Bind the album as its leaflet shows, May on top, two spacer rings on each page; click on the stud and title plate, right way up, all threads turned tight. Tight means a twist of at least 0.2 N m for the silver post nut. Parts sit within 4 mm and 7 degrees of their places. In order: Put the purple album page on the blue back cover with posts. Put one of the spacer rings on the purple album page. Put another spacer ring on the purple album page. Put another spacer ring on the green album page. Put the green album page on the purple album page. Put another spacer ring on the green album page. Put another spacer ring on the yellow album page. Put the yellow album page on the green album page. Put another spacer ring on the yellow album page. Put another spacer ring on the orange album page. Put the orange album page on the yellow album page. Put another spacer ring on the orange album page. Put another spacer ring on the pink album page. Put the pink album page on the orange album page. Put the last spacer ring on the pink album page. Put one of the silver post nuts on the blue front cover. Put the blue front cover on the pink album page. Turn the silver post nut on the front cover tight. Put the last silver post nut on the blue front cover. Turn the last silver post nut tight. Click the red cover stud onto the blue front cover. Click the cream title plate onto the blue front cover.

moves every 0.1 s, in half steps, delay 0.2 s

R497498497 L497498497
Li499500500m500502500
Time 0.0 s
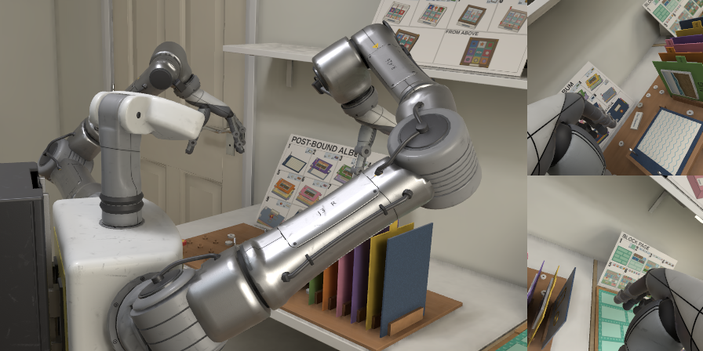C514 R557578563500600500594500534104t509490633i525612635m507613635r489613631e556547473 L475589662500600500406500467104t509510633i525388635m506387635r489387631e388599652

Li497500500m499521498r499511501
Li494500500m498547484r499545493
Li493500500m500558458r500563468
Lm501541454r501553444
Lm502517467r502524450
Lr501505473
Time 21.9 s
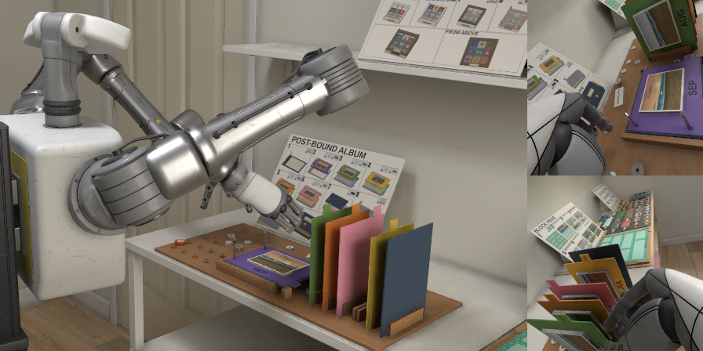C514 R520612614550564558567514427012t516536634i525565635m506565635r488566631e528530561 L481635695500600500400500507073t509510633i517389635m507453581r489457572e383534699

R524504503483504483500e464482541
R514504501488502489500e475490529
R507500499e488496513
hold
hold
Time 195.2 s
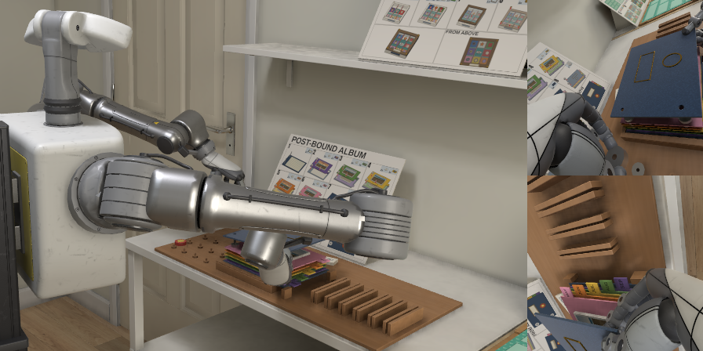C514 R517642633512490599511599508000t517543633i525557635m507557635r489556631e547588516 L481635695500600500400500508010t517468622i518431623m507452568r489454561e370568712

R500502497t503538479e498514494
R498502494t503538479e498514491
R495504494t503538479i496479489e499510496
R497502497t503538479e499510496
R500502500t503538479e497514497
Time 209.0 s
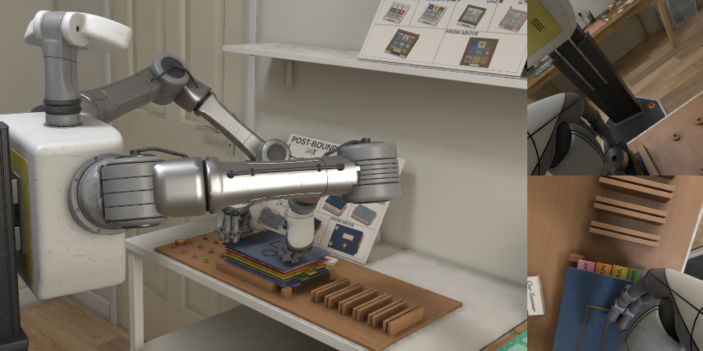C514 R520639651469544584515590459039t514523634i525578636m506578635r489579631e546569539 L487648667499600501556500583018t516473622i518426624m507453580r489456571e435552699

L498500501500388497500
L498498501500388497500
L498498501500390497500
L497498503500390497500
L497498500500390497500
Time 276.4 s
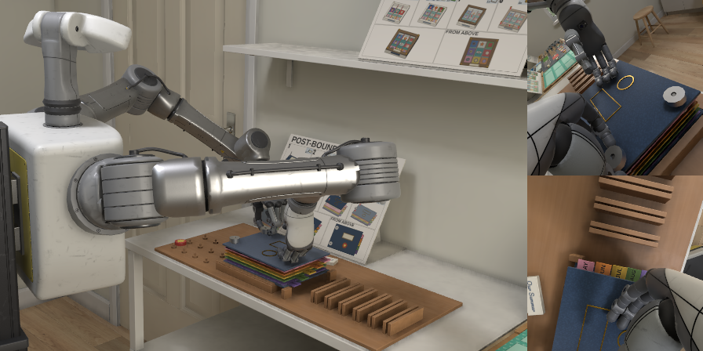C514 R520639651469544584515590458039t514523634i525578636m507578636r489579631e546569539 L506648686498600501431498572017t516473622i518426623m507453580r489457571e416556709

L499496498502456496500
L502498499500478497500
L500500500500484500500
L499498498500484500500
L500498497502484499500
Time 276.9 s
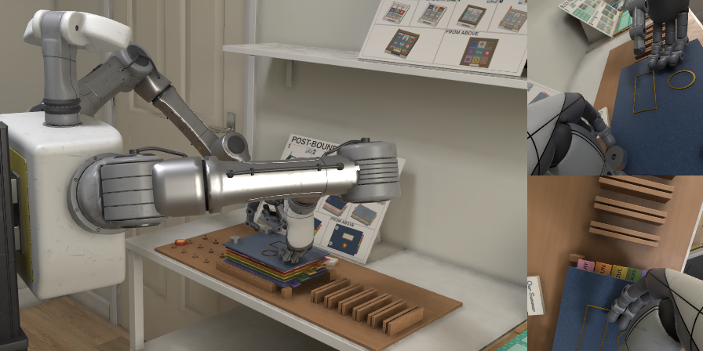C514 R520639651469544584515590459039t514523634i525578636m506578635r489579631e546569539 L506648686499600500404499526017t516473622i518426624m507453580r489457571e415545706

L500500497502486499500
L500500497500486500500
L500498497500484500500
L500498500501484502500
Rm500524502 L500498500501484502500
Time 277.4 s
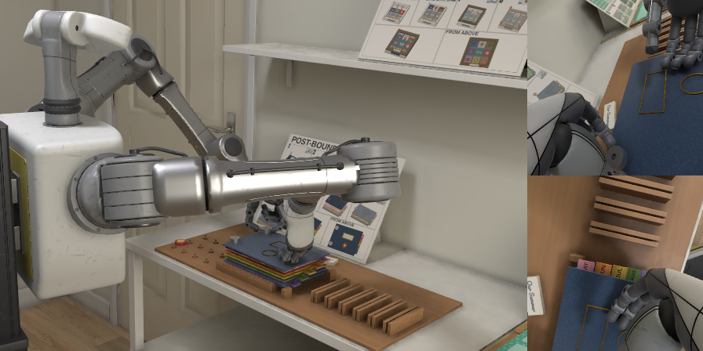C514 R520639651469544584515590459039t514523634i525578636m506578635r489579631e546569539 L506648686500600499401500512017t516473622i518426624m507453580r489457571e418540703

L500498497500484500500
L509494492499486496500e503498497
L507496496500482497500e488516510
Rm500523502 L495502504501450502500e486522515
L493504504503414503500e500538516
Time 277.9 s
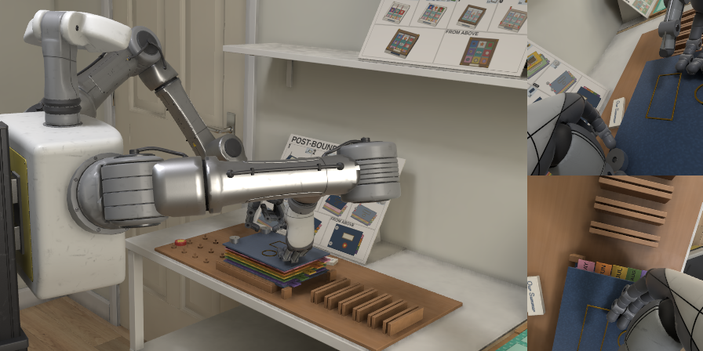C514 R520639651469544584515590459039t514523634i525578636m506578636r489579631e546569539 L508647686501600499400501497018t516474622i518426624m507453580r489457571e420537701

L493504498503394503500e517566517
L495502497503390503500e544556502
L497502497504390502500
Rm500523501 L500500494504392502500e593508461
L500498494504426502500
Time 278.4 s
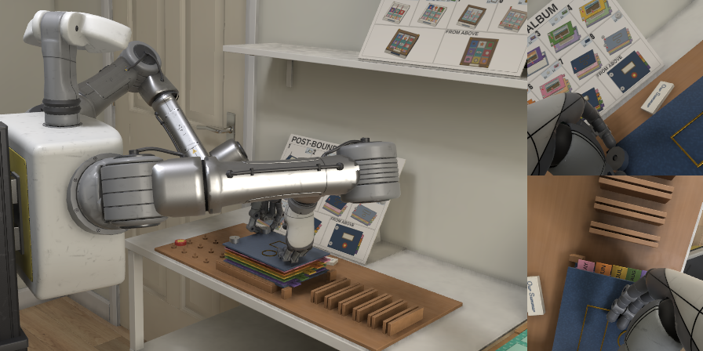C514 R520639651469544584515590458039t514523634i525578636m506578636r489579631e546569539 L506648687499600498438498422018t516473622i517426624m507453580r489457571e427548702

L502498496504470502500
L502498499
hold
hold
hold
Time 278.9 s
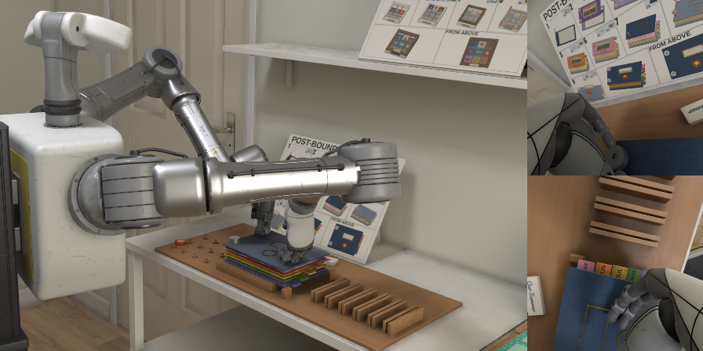C514 R520639651469544584515590459039t514523634i525578636m506578636r489579631e546569539 L506648686499600500477499403018t516473622i517426624m507453580r489457571e435548698

Rm501523501
L501500502
hold
hold
L500498497500502497500t500499500i500501500
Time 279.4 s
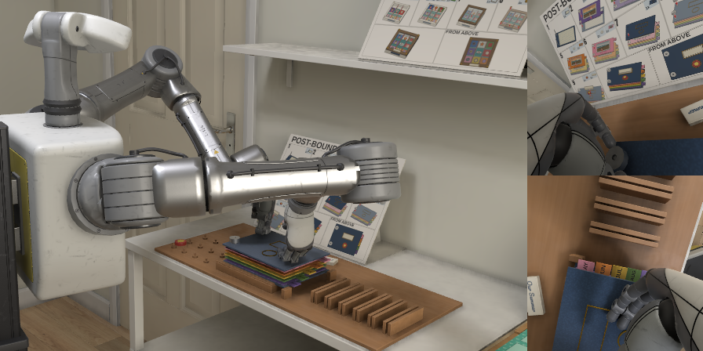C514 R520639651469544584515590459039t514523634i525578636m507578635r489579631e546569539 L506648686499600500476500403018t516473622i517426624m507453580r489457571e435548698

Lt501495500i501505500
hold
Rm500524502 L499500498500502500500t501495500i501505500
Lt501495500i500501500
L499500498500504500500t500496499i500504498m500500499
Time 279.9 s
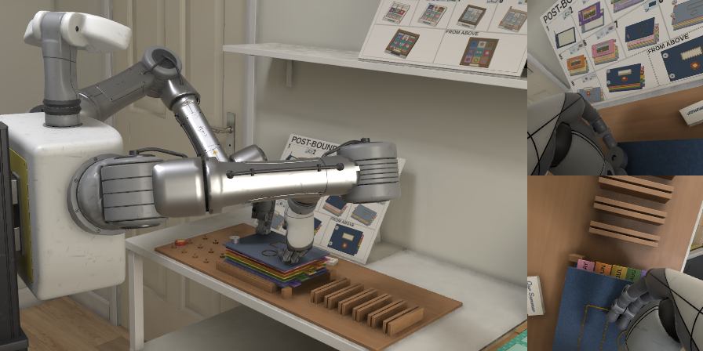C514 R520639651469544584515590459039t514523634i525578636m507578635r489579631e546569539 L506648686500600500475500403012t516469622i518429624m507453580r489457571e435548698

L500500500500506500500t501492497i501509496m500500497r500500497
L500500500500512500500t501489496i502513494m500500496
L500498500500534500500t501489496i502512495r500500497
L500498500500558500500t501489497m500500497r500500497e456500522
L498498501500582500500t501489497m500500497r500500497
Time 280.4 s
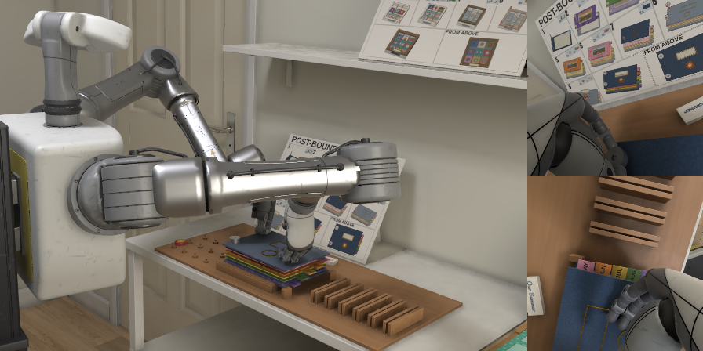C514 R520639651469544584515590459039t514523634i525578636m506578636r489579631e546569539 L506648686500600500466500406009t517467622i518431623m507453577r489457568e431548700

L500498500499600498500t501489497m500500497r500500497e418500533
L500500500499606498500t501489497m500500497r500499497
L500498500499608498500t500489497m500500497r500499497
L500498500499608498500t500489497m500500497r500499497e474480501
L502500499499610498500t500489497i502512496m500500497r500499498
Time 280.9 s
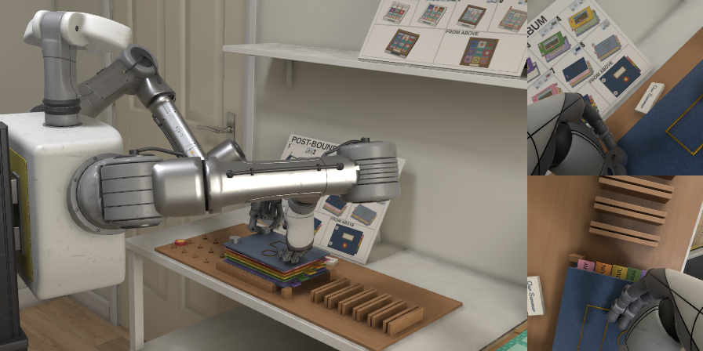C514 R520639651469544584515590459039t514523634i525578636m507578636r489579631e546569539 L506648686499600501407500463009t517467622i518431623m507453572r489456564e414548707

L502500499497610500500t500489497m500499497r500499498
L504498499497608500500t500489497r500499499e572478467
L503496497498608501500t500489497r500498499e567516480
L500498497498608501500t500488496e559554495
L500500497500608503500t500488496e555578500
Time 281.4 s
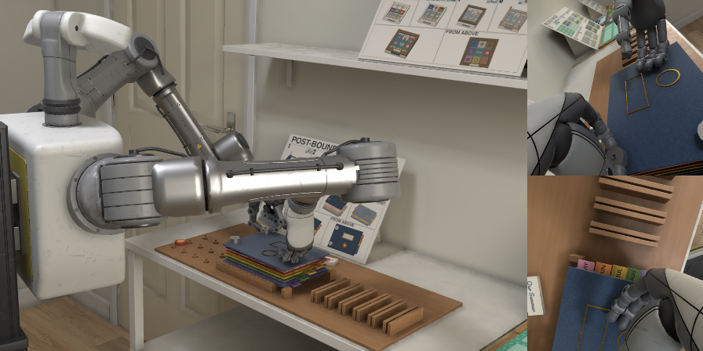C514 R520639651469544584515590459039t514523634i525578636m506578636r489579631e546569539 L507648686502600501421501561010t517467622i518432624m507452568r489454561e424542701

L500500497500608503500t500488496i502511495e560592496
L500500497501608504500t500488496e571594484
Rm501523501 L499500498501608504500t500488496
L499500498501608504500t500488496
L500500497501602504500t500489497
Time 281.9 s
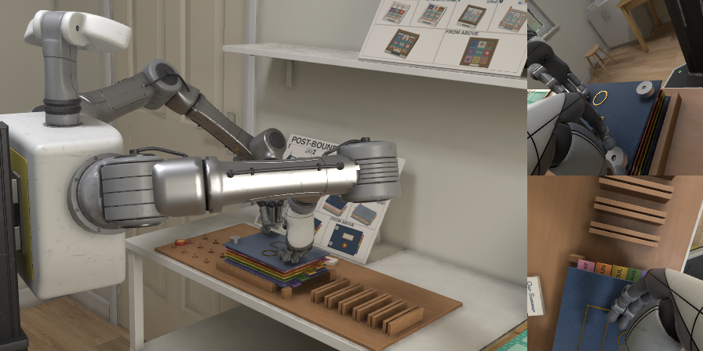C514 R520639651469544584515590458039t514523634i525578636m506578636r489579631e546569539 L507648686502600500512500599009t517467622i518431624m507452568r489453560e440561699

L500500497501562504500t500489497
L500498497501522502500t500489496
Lt500489496
Lt500489496
Rm500524501 Lt500486495i502514493r500501500
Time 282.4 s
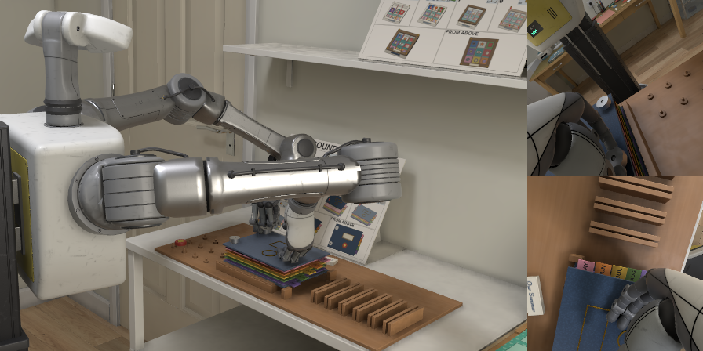C514 R520639651469544584515590458039t514523634i525578636m507578635r489579631e546569539 L507648686501600500565500576010t517467622i518431624m507452568r489453560e450564691

Lt501477491i504522488m500500501r500501501
Lt502473489i505526485
L499498498500502500500t502472488i503527485
Lt502472488i498525485m500500499
L497498500500502500500t503472488r500500499
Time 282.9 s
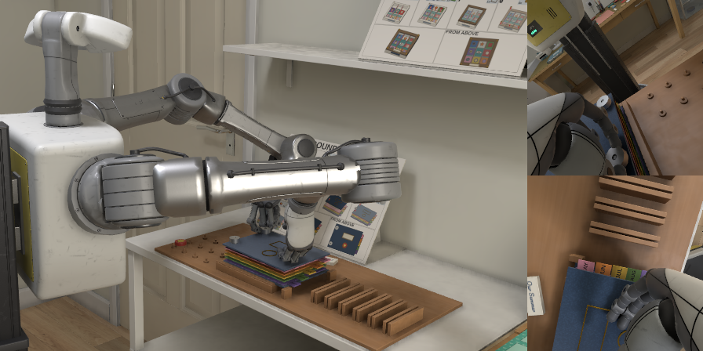C514 R520639651469544584515590459039t514523634i525578636m506578635r489579631e546569539 L507648686500600500565500576008t517466622i523433623m507452569r489454561e450564691

L499498498500504500500t503472488
L499498498500512500500t503472488
L499498498500524500500t503472488
L500498497501542502500t503471488
L500498497501556502500t503471488
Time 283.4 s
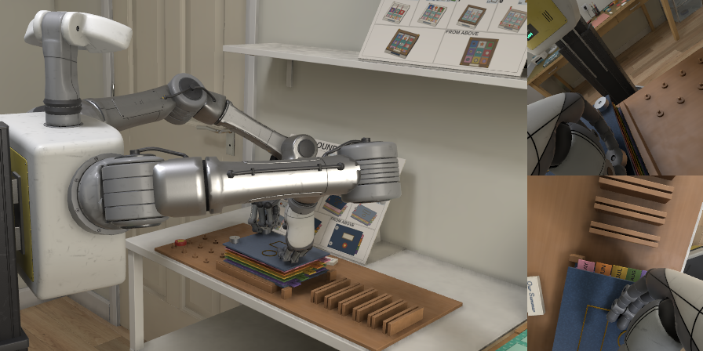C514 R520639651469544584515590458039t514523634i525578636m506578635r489579631e546569539 L507648686501600500571500571009t517467622i520432623m507452568r489454560e452564690

L500498497500562500500t503471488
L499498498500562500500t503472488
Rm501524502 L497498497501562502500t503472487
L497498497501564502500t503472487e521474472
L499498498501564502500t503471487
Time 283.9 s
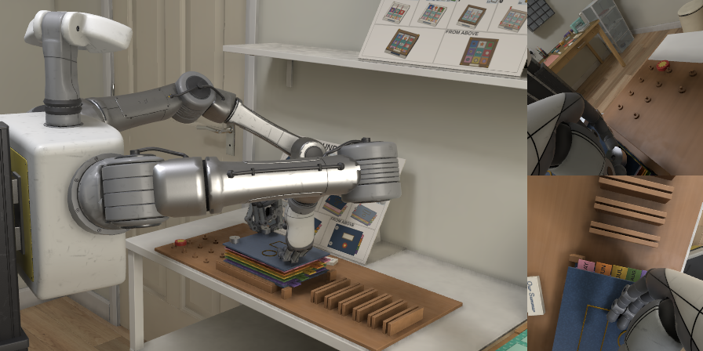C514 R520639651469544584515590458039t514523634i525578636m506578635r489579631e546569539 L507648686501600500597499525009t517467622i519432623m507452568r489454560e458560684

L499498498501564502500t503471488
Rm501524501 L497498497501564502500t503471488e502480490
L497498497500564500500t503472488
L499498498500564500500t503472487e494480500
L499498498501564502500t503472487
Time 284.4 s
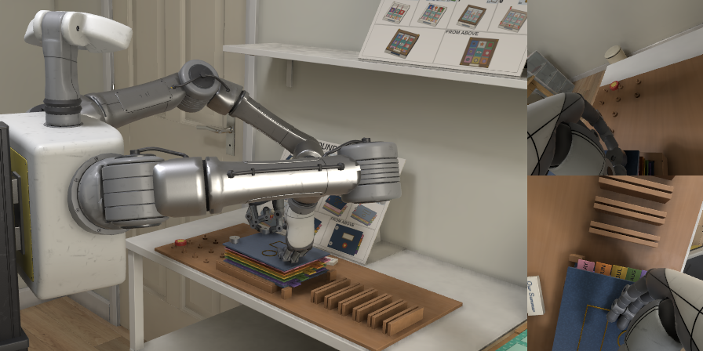C514 R520639651469544584515590459039t514523634i525578636m507578636r489579631e546569539 L506648686500600500594500466008t517466622i519432623m507452568r489454560e459552680

L499498498501564502500t503472488
L499498498500564500500t503472488
L497498500500564500500t503472488
L497496500500564500500t503472488
Rm500524501 L497498500500564500500t503472488
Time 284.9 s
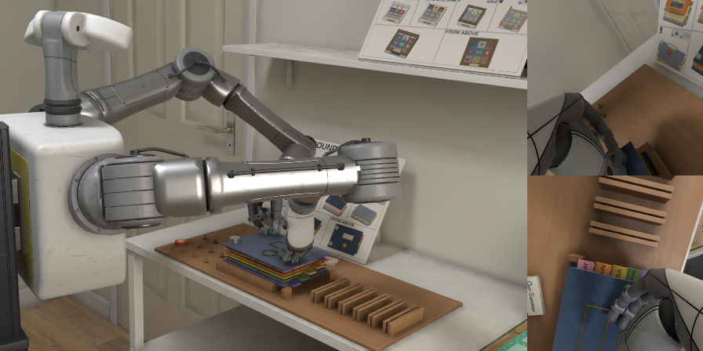C514 R520639651469544584515590459039t514523634i525578636m507578636r489579631e546569539 L506648686500600500558500419008t517466622i519432623m507452568r489454560e456544681

L497498500499564498500t503472488
L497498500499564498500t503472488e475470508
L497496500500564500500t503472488
L497498500500564500500t503472488e464494528
L498498501499564498500t504472488e450504543
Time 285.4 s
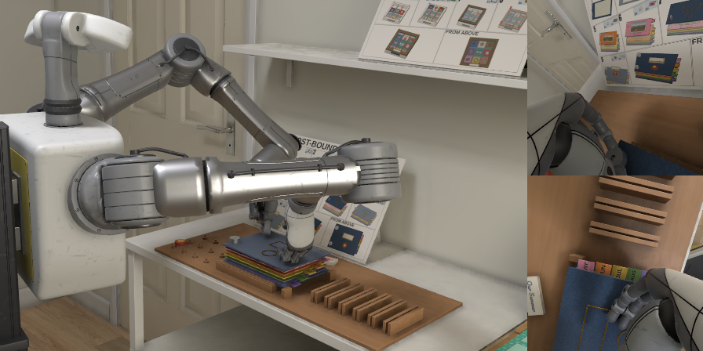C514 R520639651469544584515590459039t514523634i525578636m506578635r489579631e546569539 L506648686500600500502500400009t517466622i519432623m507452568r489454560e449536683

L498498501499564498500t504472488
L497498500500560500500t504472488
L497498500500538500500t504472488
L498496501499514498500t504472488
Lt504472487
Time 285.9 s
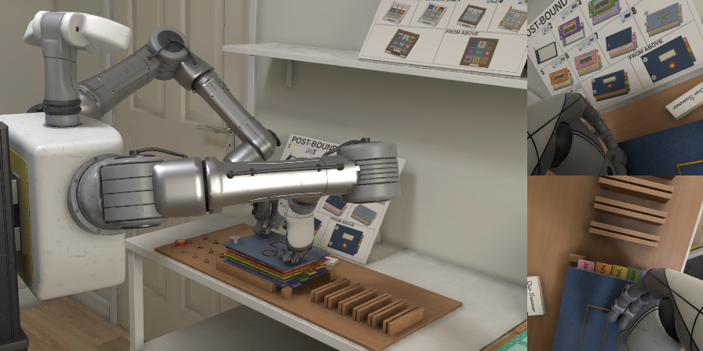C514 R520639651469544584515590459039t514523634i525578636m506578635r489579631e546569539 L506648686499600501449500414008t517466622i519432623m507452568r489454560e439535690

Lt504472487
L497498500500504500500t504472487
Rm501525502 L497498500500512500500t504472487
L498498501499522498500t504472488
L498498501499528498500t504472488
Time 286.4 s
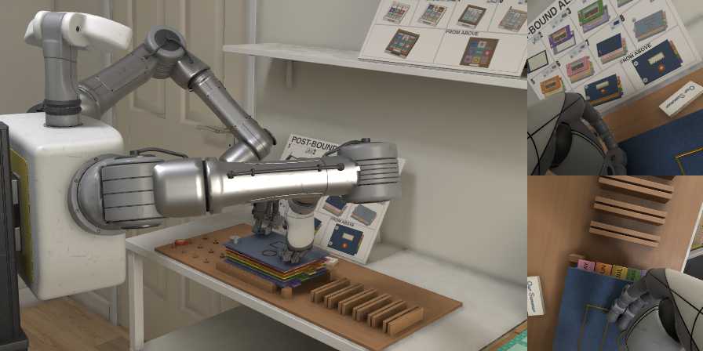C514 R520639651469544584515590459039t514523634i525578636m506578635r489579631e546569539 L506648686500600501445501416008t517466622i519432623m507452568r489454560e438535691

L498496501500528500500t503472488
L498498501498518501500t503472487
Lt503472487
Rm500524501 Lt503472487
Lt503472488
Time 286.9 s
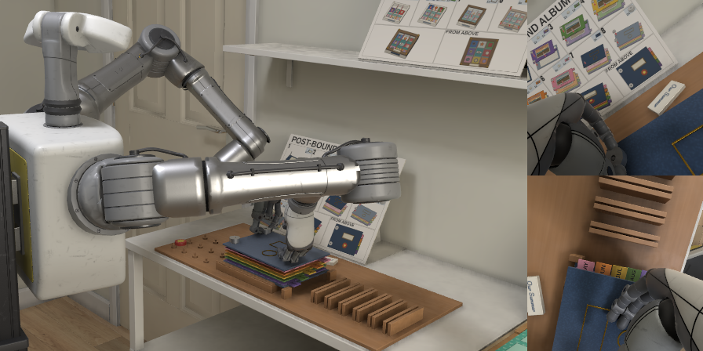C514 R520639651469544584515590459039t514523634i525578636m507578636r489579631e546569539 L506648686500600500430500428008t517466622i519432623m507452568r489454560e434535693

R500510497 Lt502478492i503521490
R499486496500500500500 Lt501492498i501508497
R502460487 Lt500501500i501500500
R514448461m500516500 Li501499500
R525448434m500496500 L496498498
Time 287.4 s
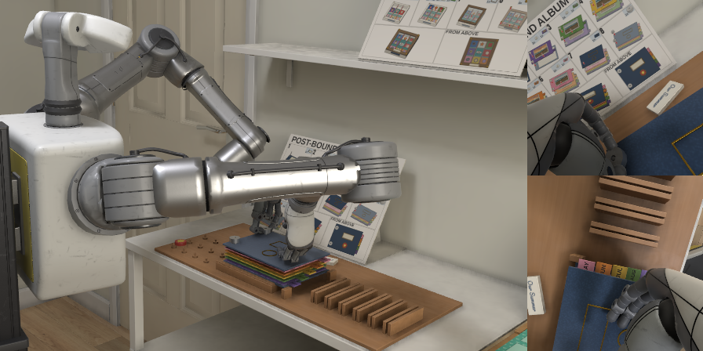C514 R520636650469545584515589458046t514523634i525578636m507592637r489579631e546566538 L507648686500600500430500428010t517467622i518432624m507452568r489454560e434534693

R531458416m500481499e507476410 L497498497500498500500t500500499i500499500
R534466408m500480499 L497496497500492500500t500502499i500498499
R537468405m500486498 L497494497500474500500t499506499i499493499m500501504r500501503
R537468405 L499490498500454500500t499509500i498490499m500501506r500502506
R537468405 L500484497500432500500t499506500i498493500m500500506r500502508
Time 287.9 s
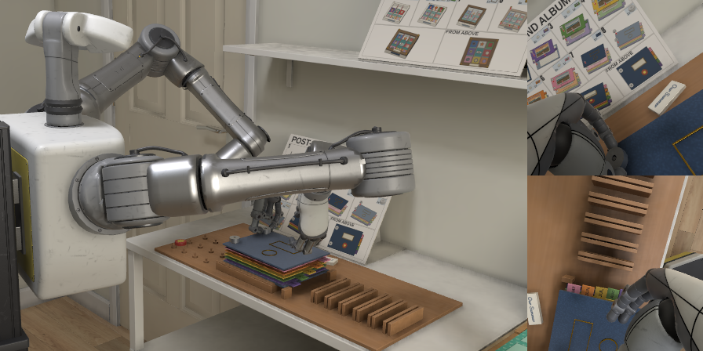C514 R528625631470544584515590459041t514523634i525578636m507582636r489579631e547560513 L506648686500600500434500425014t516470621i519429623m507452568r489454560e435534692

R537468405 L499480496500416500500t499503501i499498501m500500507r500501506
R537470405 L499480496500410500500m500500506r500501505e557514465
R537468408 L500482497500410500500m500500505e555518466
R536468406 L499482498501410502500r500500502
R536468409 L497482497501408502500m500500501
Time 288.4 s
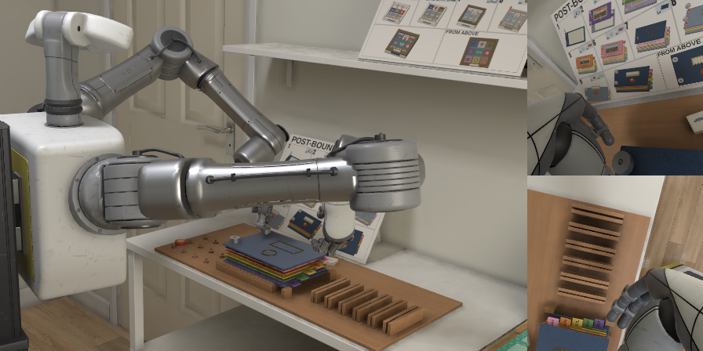C514 R539617605469544584515590459040t514523634i525578636m507579635r489579631e540557486 L506643686501600500499500400025t515477622i517421624m507453578r489457570e447536685

R532470415e462486430 L499486498500408500500
R529474423e463484442 L494492502497410500500
R523478441 L474502509497408500500
R513484460 L452510517500404500500
R504492480 L441514524500402500500
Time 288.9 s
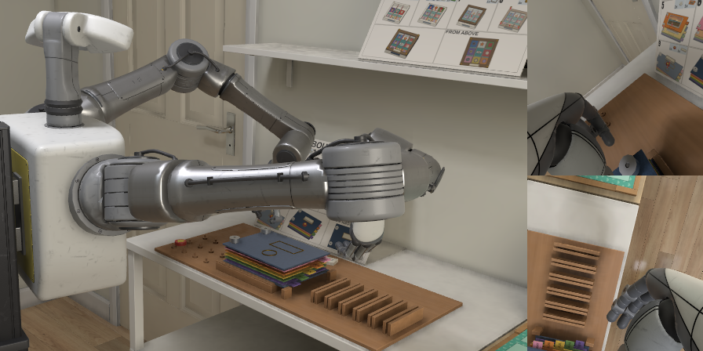C514 R548609581469544584515590459040t514523634i525578636m507579635r489579631e530553468 L506640686501600500576499435024t515477622i517421624m507453580r489456571e453545684

R499496496 L438514526497402500500e465536543
L440516525497404500500
R497498500502500499500 L441514524498404501500
L439514524497402500500
R497498500500500500500 L439514524499402498500
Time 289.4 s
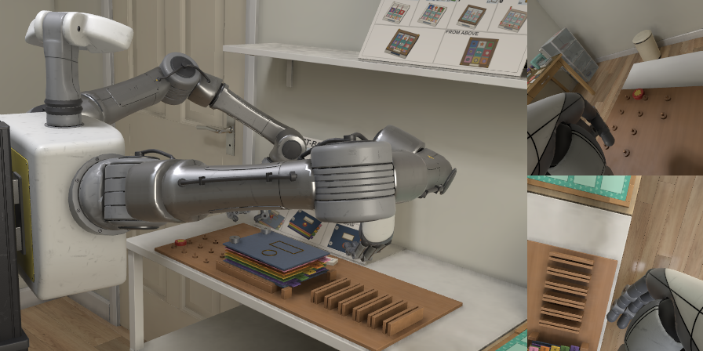C514 R550608577469544584515590459040t514523634i525578636m507579635r489579631e528553465 L491644692500600501598500521024t515477622i517421624m507453580r489456571e441553696

L437514525499402498500e405514549
L439514524499402498500e397506543
L440512522499402498500e391506538
L440512522499402498500e380504532
L439512524497404497500e372502522
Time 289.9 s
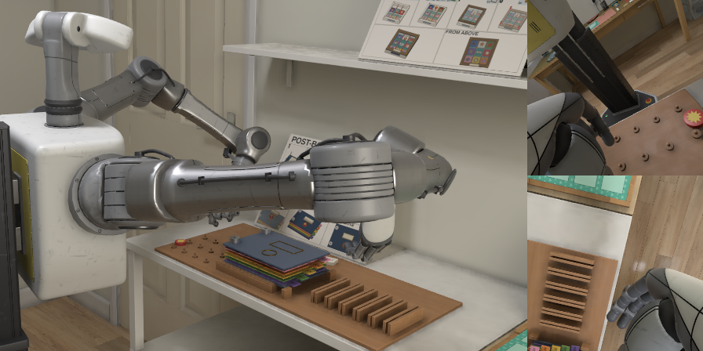C514 R550608577469544585515590459040t514523634i525578636m507579635r489579631e528553465 L475648698500600501542499591024t515477622i517421624m507453580r489456571e414555709

L439514524497402497500e371500513
L440514522499402498500e366506504
L440512522500404497500e366506494
L444510521500408497500
L450508519500418497500
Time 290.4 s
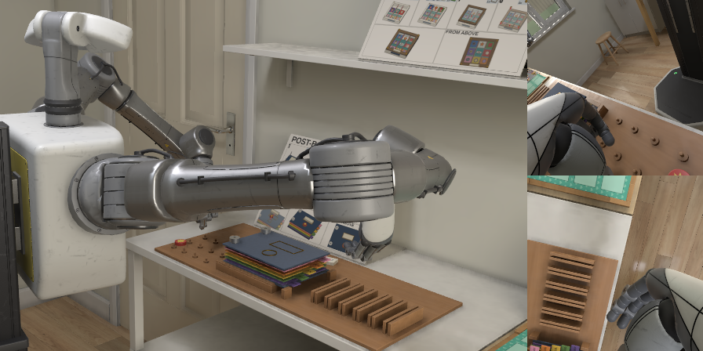C514 R550608577469544585515590459040t514523634i525578636m507579635r489579631e528553466 L460652704499600500454499589024t515477622i517421624m507453580r489456571e378555711

L461506512500436497500
L472506508500456497500
L485502505502478499500
hold
L499498498500498500500
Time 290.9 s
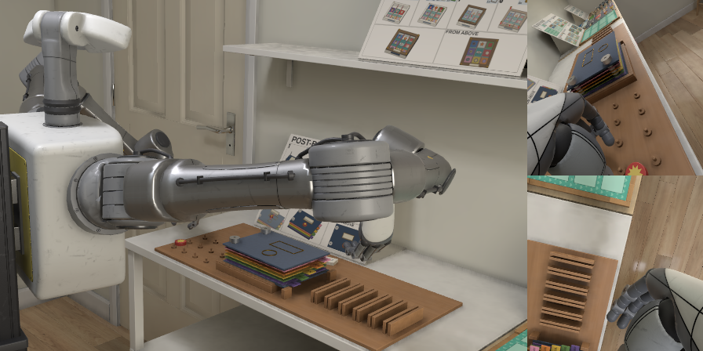C514 R550608577469544585515590459040t514523634i525578636m507579635r489579631e528553466 L449654708500600500412500547024t515477622i517421624m507453580r489456571e360554707

hold
hold
hold
hold
hold
L496498498
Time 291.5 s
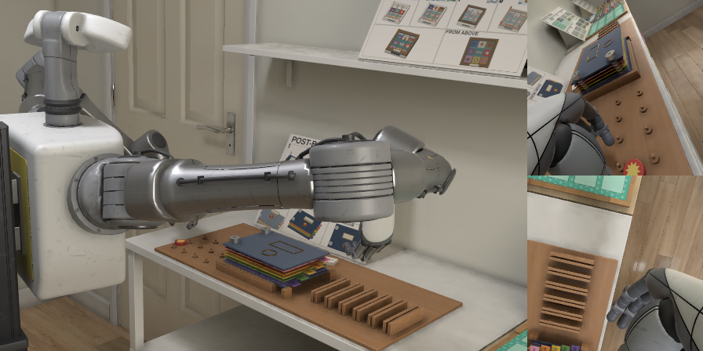C514 R550608578469544584515590459040t514523634i525578636m507579635r489579631e528553466 L449654709500600500411500546024t515477622i517421624m507453580r489456571e360554707

hold
hold
hold
L500514500
L502530499
L500538500
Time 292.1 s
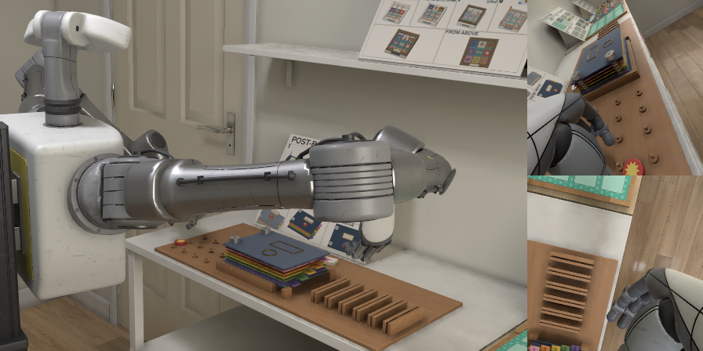C514 R550608577469544584515590459040t514523634i525578636m507579635r489579631e528553466 L449655709500600500411500546024t515477622i517421624m507453580r489456571e360554707

L499538498
L499532498
L499524498
L500512497502502499500
hold
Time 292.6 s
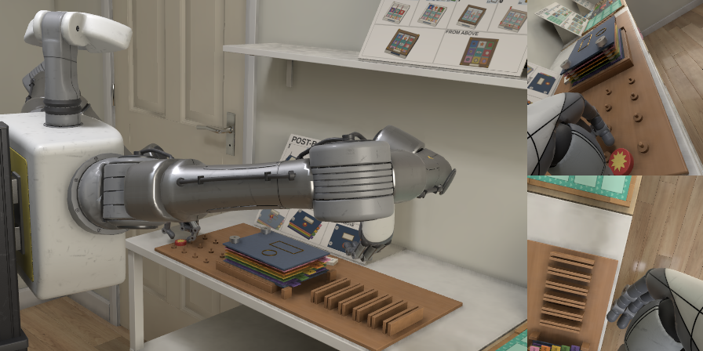C514 R550608578469544584515590459040t514523634i525578636m507579635r489579631e528553466 L449665709500600500411500546024t515477622i517421624m507453580r489456571e364559709

L499498498
hold
Lt500498500i500502500
Lt501495500i501505500
Lt501495500i501505500
Lt501495500i501505500
Lt501495500i501505500
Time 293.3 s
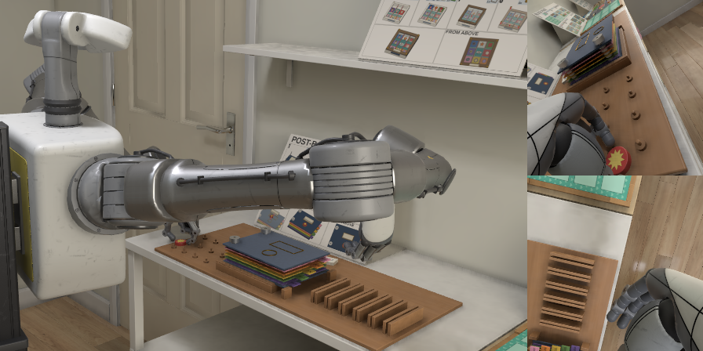C514 R550608578469544584515590459040t514523634i525578636m507579635r489579631e528553466 L449665709500600500411500546020t516474622i517425624m507453580r489456571e364560710

Lt501495500i500505500
Lt500499499i500502499
Lt500496499i500504498m500500498r500500498
Lt500494498i501506497m500500496r500500497
Lt500494499i501505498r500500497
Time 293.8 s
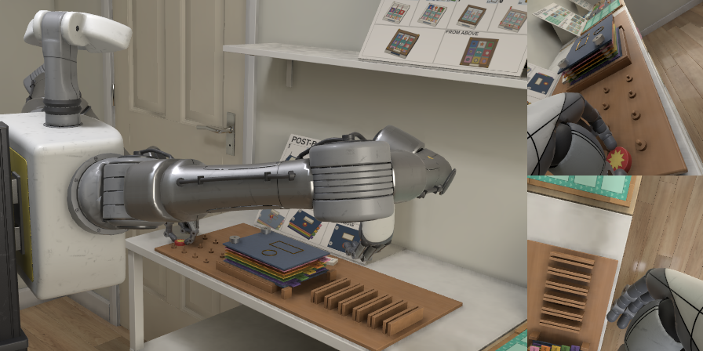C514 R550608578469544584515590459040t514523634i525578636m507579635r489579631e528553466 L449665709500600500411500546015t516471622i518428624m507453580r489456571e364560710

Lt500495499m500500497r500500497
Lt500495499m500500497r500500497
Lt500495499m500500497r500500497
L499498498t500495499m500500497r500499497
L499490498
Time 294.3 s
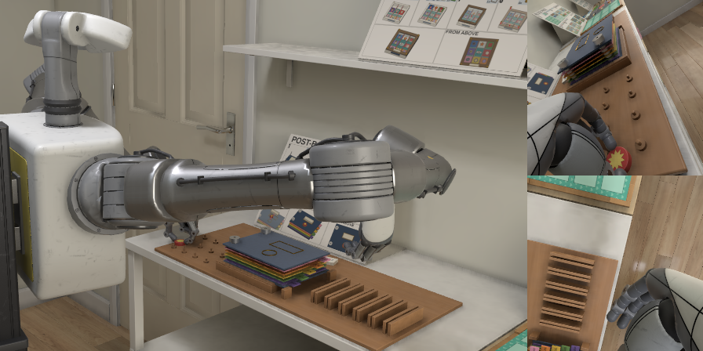C514 R550608578469544584515590459040t514523634i525578636m507579635r489579631e528553466 L449665709500600500411500546014t516470622i518429623m507453574r489456566e364560710

L499478498
L499458498
L499438498t500494498i500506499m500499498r500499498
L500418497
L508406494500498500500t500494498m500499497r500499498
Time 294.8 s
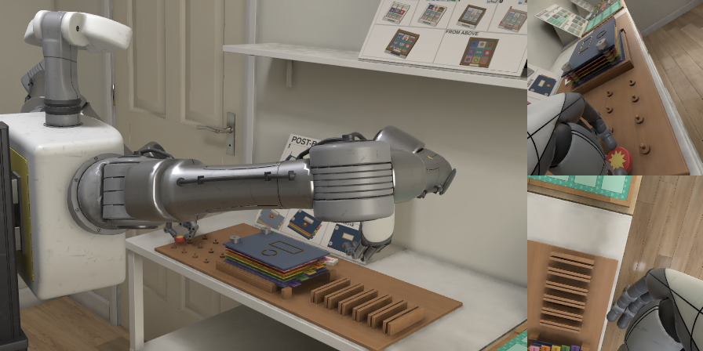C514 R550608578469544584515590459040t514523634i525578636m507579635r489579631e528553466 L449659709500600500411500546013t516470622i518430623m507453572r489455564e361555708

L536424477498494501500
L567452461498492501500
L585480451498492501500t500493498i501505498m500500499r500499499
L591496446500490500500
L590502442499488498500
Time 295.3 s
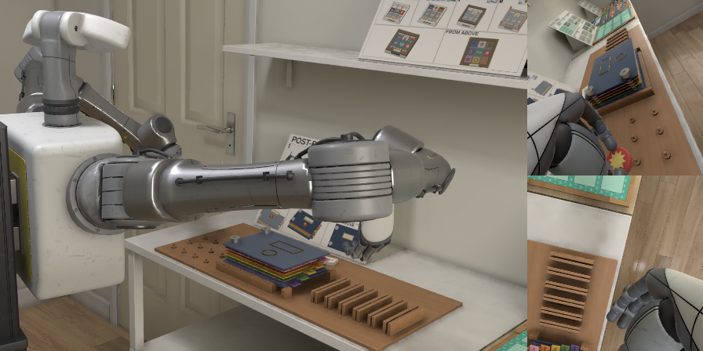C514 R550608577469544584515590459040t514523634i525578636m507579635r489579631e528553466 L459641703500600500409500542014t516470622i518430624m507451568r489454561e366549708

L586502437499488498500
L581504431502490499500
L577504427502490499500
L573502422500488497500
L570502419500488497500
